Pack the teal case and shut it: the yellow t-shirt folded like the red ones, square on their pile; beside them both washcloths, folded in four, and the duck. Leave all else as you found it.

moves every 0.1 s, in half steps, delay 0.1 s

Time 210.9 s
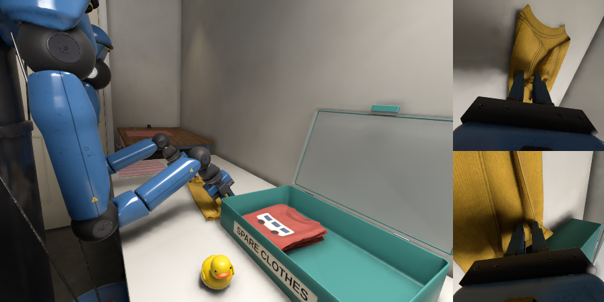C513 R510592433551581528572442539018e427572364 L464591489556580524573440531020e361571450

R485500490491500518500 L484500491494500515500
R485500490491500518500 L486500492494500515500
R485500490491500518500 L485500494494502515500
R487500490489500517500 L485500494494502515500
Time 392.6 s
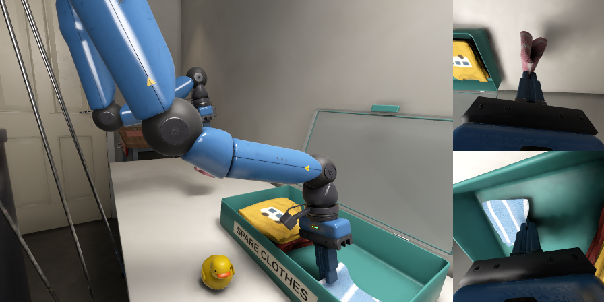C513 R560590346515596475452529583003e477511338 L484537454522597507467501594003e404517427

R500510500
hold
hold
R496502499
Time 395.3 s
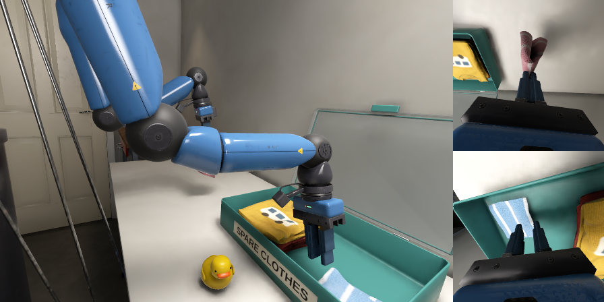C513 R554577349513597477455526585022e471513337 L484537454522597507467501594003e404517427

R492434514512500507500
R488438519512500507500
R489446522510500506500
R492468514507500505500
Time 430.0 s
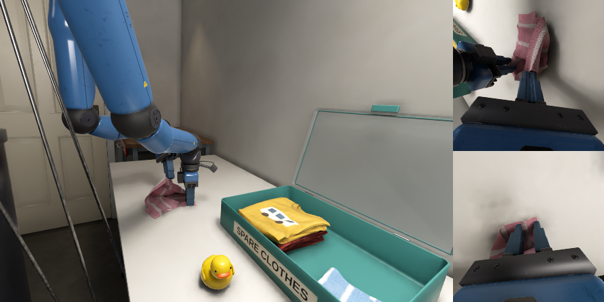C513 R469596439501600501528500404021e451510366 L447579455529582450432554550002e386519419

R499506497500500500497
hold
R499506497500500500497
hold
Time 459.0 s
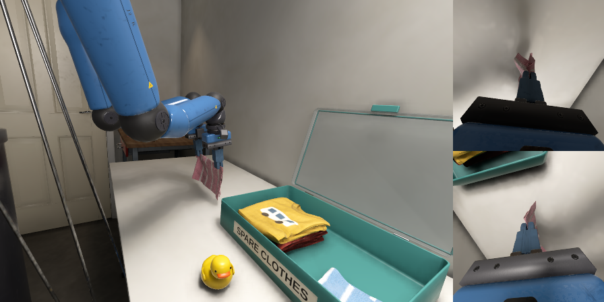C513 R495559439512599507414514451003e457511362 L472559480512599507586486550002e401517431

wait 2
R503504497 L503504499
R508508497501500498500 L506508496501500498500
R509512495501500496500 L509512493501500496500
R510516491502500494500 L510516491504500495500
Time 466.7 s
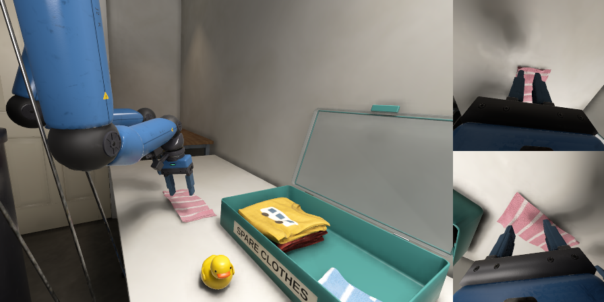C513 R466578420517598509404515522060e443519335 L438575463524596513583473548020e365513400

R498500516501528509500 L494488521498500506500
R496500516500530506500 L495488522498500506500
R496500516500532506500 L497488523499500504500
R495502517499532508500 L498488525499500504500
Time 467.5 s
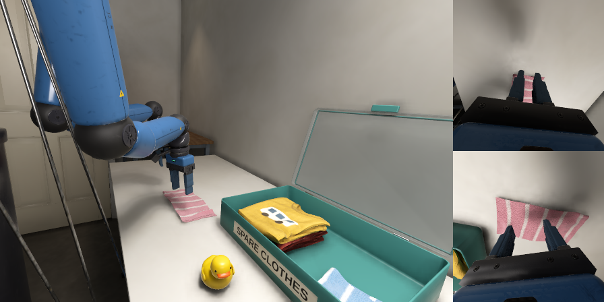C513 R464579428508600503423504564060e445517347 L437569473517598509585480549020e375517406

R495506517499532508500 L502492527498500506500
R495508517500530506500 L501492529
R494508515500526506500 L502494527499500504500
R495506513500524506500 L502496522499500504500
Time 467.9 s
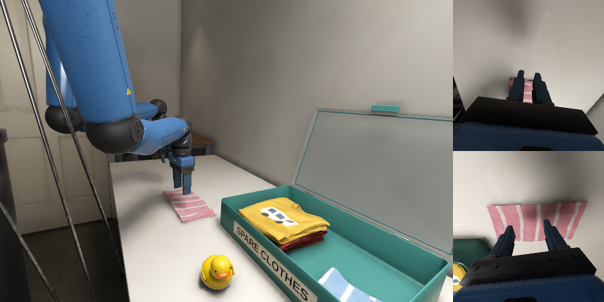C513 R463581431503600501440501580060e446515352 L437568479514599508586484549020e380518411

R496506509499518504500 L502496516499500504500
R497504507499512502500 L502498512
R498502506
L499498502
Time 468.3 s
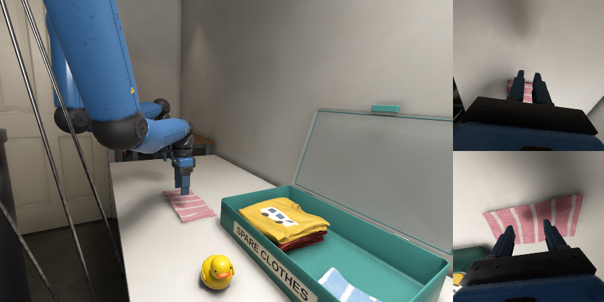C513 R463582434500600500450500587060e447514355 L438567483512599507586486549020e383519415

hold
hold
R500506500
R499514502
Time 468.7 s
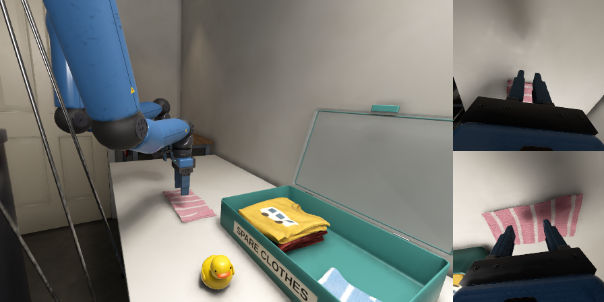C513 R463582434500600500450500587060e447514355 L438567483512599507586486549020e383519415

R499520504
R497524503
R497528503
R498528506
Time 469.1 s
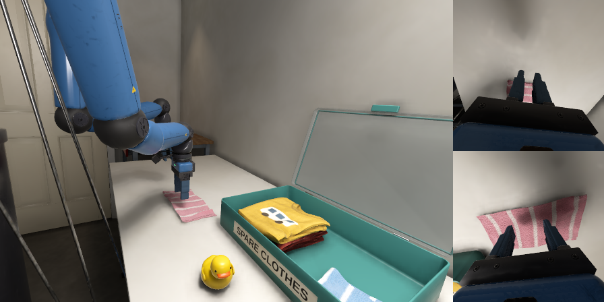C513 R462587434500600500450500587060e447514357 L438567483512599507586486549020e383519415

R498526506
R497526503499500502500
R497522501
R499516502
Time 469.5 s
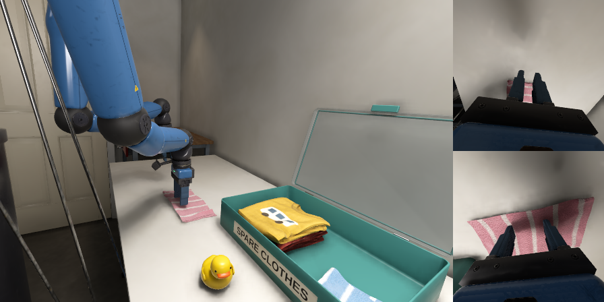C513 R461593435500600500450500587060e448513359 L438567483512599507586486549020e383519415

R499508502
hold
hold
R500500500
R500504500
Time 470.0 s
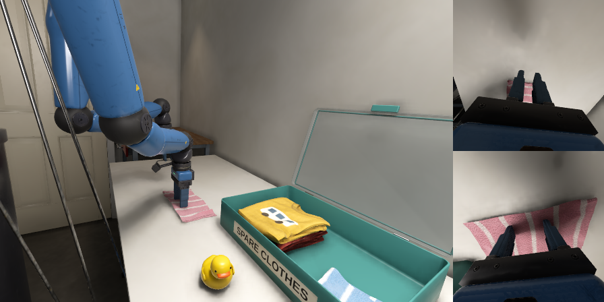C513 R461595436500600500450500587060e448513360 L438567483512599507586486549020e383519415

R500506500
R500508500
R500508500
R500508500
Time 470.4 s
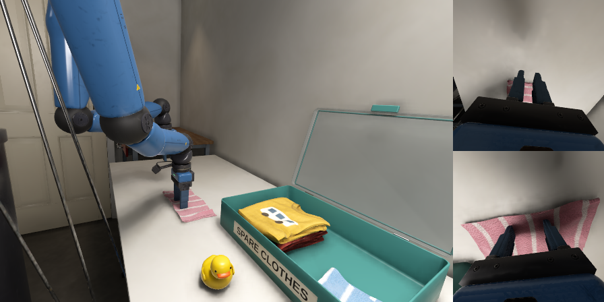C513 R461596436500600500450500587060e448512361 L438567483512599507586486549020e383519415

R501508498
hold
hold
hold
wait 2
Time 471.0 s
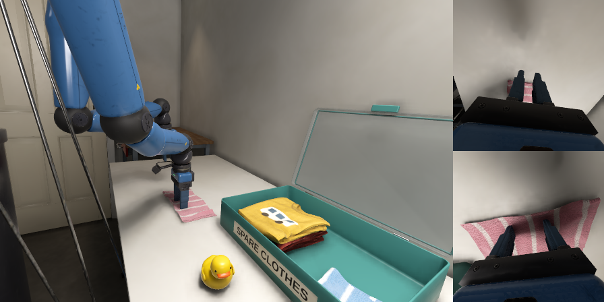C513 R461596436500600500450500587060e448512361 L437567483512599507586486549020e383519415

hold
hold
R501506498
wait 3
R501506498500500500497
R501508498500500500496
R501508498500500500508
hold
R499506497500500500497
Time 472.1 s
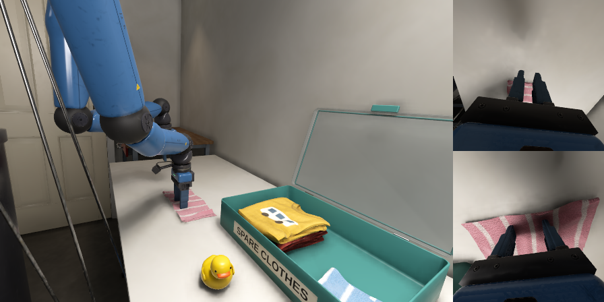C513 R461596436500600500450500587056e448512361 L437567483512599507586486549020e383519415

hold
hold
R499508497
R501508498500500500497
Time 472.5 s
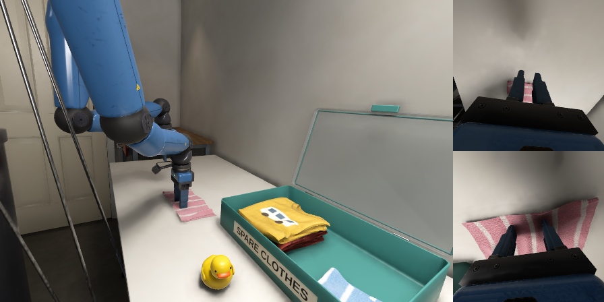C513 R461596436500600500450500587053e448512361 L438567483512599507586486549020e383519415

hold
R499508497500500500497
hold
R500508496499500502497
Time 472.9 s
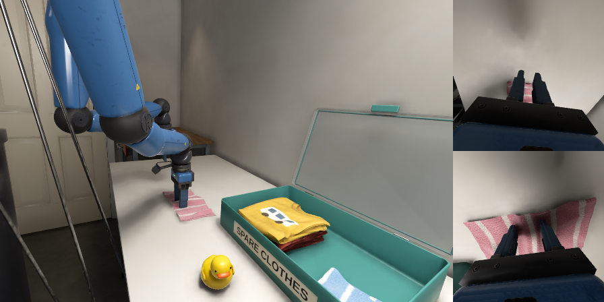C513 R461596436500600500450500587048e448512361 L437567483512599507586486549020e383519415

hold
R499506497500500500497
hold
R499508497500500500497
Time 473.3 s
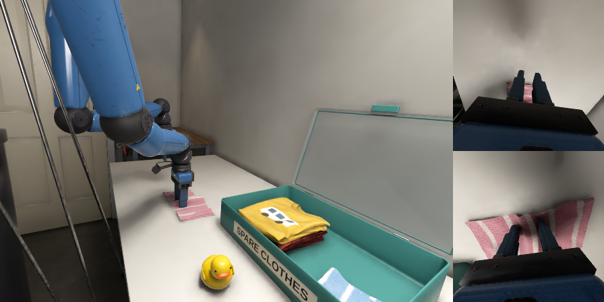C513 R461596436500600500450500587042e448512361 L437567483512599507586486549020e383519415

hold
R499508497499500502497
hold
R501508496500500500497
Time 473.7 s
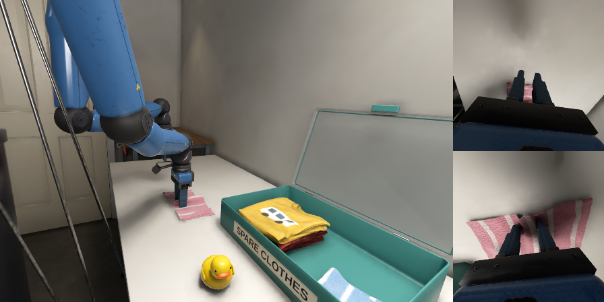C513 R461596436500600500450500587037e448512361 L437567483512599507586486549020e383519415

hold
R499508497500500500497
hold
R499508497500500500497
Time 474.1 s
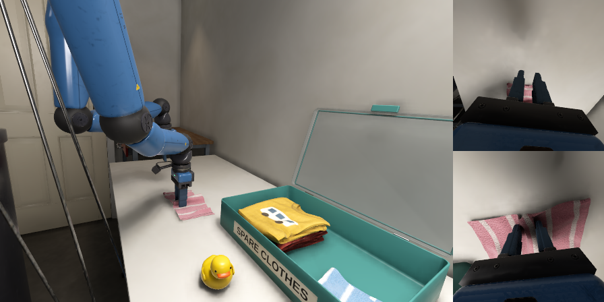C513 R461596436500600500450500587031e448512361 L437567483512599507586486549020e383519415

hold
R499508497499500502497
hold
R500508496500500500497
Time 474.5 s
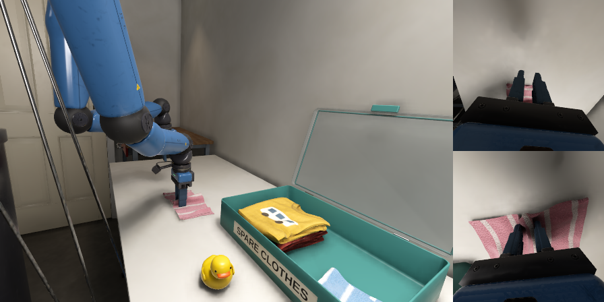C513 R461596436500600500450500587027e448512361 L437567483512599507586486549020e383519415

hold
R499508497500500500497
hold
R499508497499500502497
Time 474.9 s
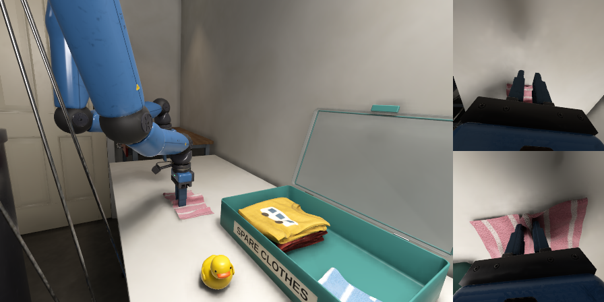C513 R461596436500600500450500587022e448512361 L437567483512599507586486549020e383519415

hold
R499506497500500500497
hold
R499508497500500500497
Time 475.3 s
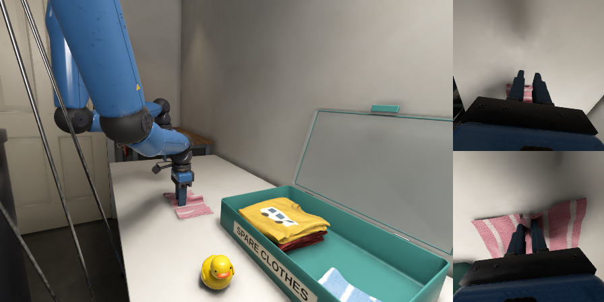C513 R461596436500600500450500587017e448512361 L438567483512599507586486549020e383519415

hold
R499508497500500500497
hold
R499508497499500502497
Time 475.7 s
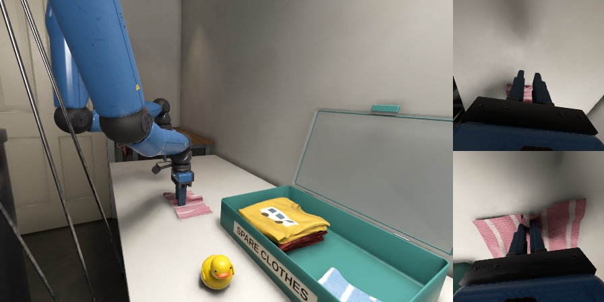C513 R461596436500600501450500587012e448512361 L437567483512599507586486549020e383519415

hold
R501508498500500500497
hold
hold
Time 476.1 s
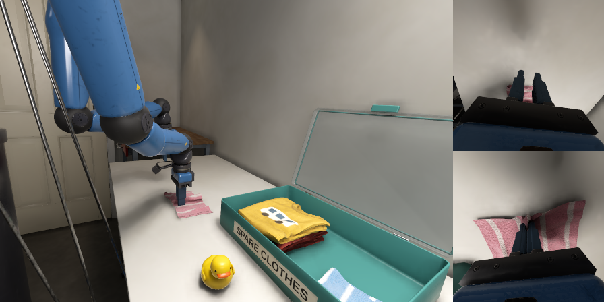C513 R461596436500600500450499587005e448512361 L437567483512599507586486549020e383519415

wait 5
R500504496500502500497 L502498501
R500500496 L503494503
R501492498498500499500 L505490504501500498500
R501486498498500499505 L507486505501500496500
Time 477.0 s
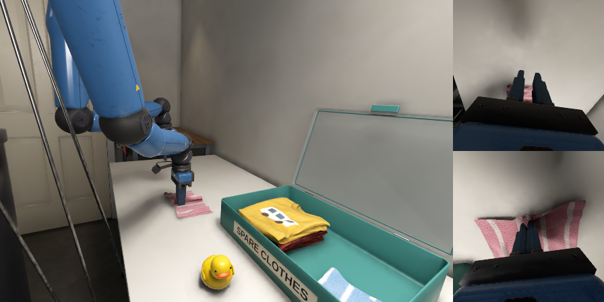C513 R461596436500600500451500587004e448513361 L438566483512599507586486549020e383519415

R500478500500500500500 L508482507501500496500
R498474499500500500505 L507480509501500496500
R500472500 L509478510501500496500
R500470500 L510478508501500496500
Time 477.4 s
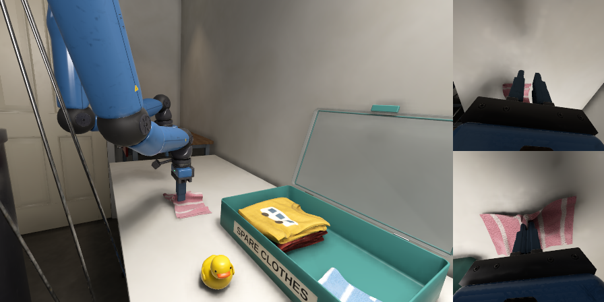C513 R461591436500600500450500587003e448513359 L439562485515599508586483549020e384519416

R502470501 L510478508503500497500
R500470500 L511476511504500495500
R501470498 L511476511502500494500
R501470498 L509476510501500496500
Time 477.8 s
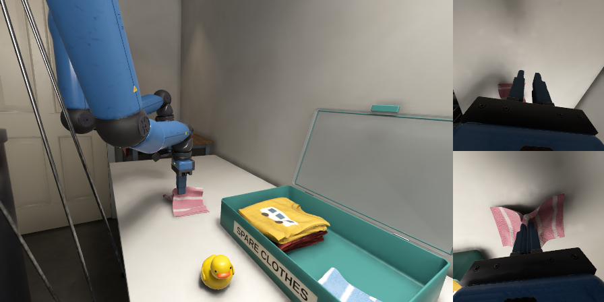C513 R462584436500600500450500587003e447514358 L442557487518598510585479549020e385519418

R502470501 L509476510501500496500
R502470501 L511476511501500496500
R502470501 L511476511502500494500
R502472501501500498500 L510476508504500495500
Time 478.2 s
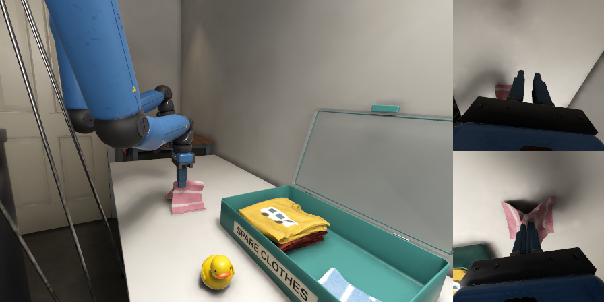C513 R462578435500600500450500587003e447514357 L444552489521597512584476548020e387519420

R502470501 L510478508503500497500
R501470498501500498500 L509476510501500496500
R503470499501500498500 L509476510501500496500
R504470500501500498500 L511476511501500496500
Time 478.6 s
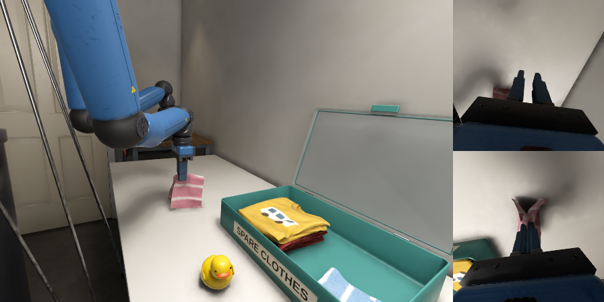C513 R462571435501600501450500587003e447514357 L446546492524596514583473548020e389519422

R506470502501500496500 L511476511502500494500
R504472500 L509476510502498494500
R504472500501500498500 L509478510503498497500
R504474500501500498500 L510480508503500497500
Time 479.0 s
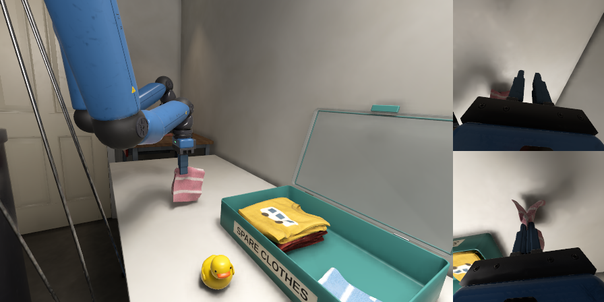C513 R463565436503600501450500587003e447514356 L448541494527595515582469548020e390519425

R504478500 L508482507
R503482499501500498500 L506486507501500498500
R502486501 L505490504501500498500
R502490501 L503492503501500498500
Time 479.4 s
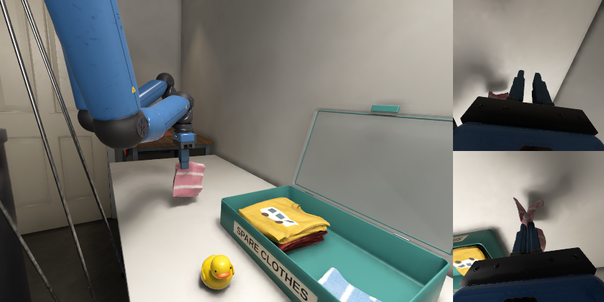C513 R464560436504600502450500587003e447514357 L450538495529594517582467547020e392519427

L501494503501500498500
R500498500 L500498500
hold
hold
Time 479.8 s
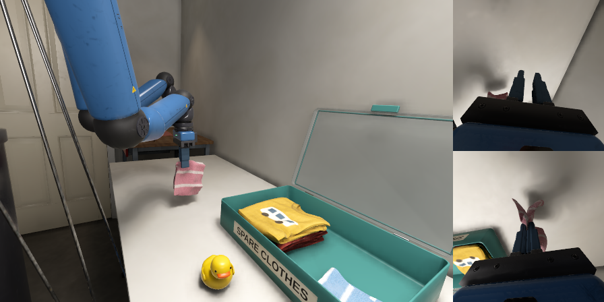C513 R464559436504600502450500587003e447514357 L450537496530594517581466547020e392519428

hold
hold
R503490499501500498500
R506478500501500496500
